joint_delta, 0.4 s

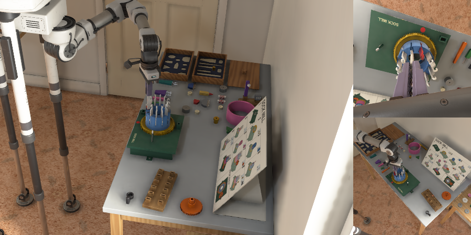R joints -61 103 82 128 76 89 -98, 612 -31 230, 0 1 -100, -51 86 0, 4. Torso joints 672. Base. Camera 937 -1577 1272, -10 80 -59, 98 17 5

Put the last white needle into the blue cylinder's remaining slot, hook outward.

R501495511504512492498496 B500500500
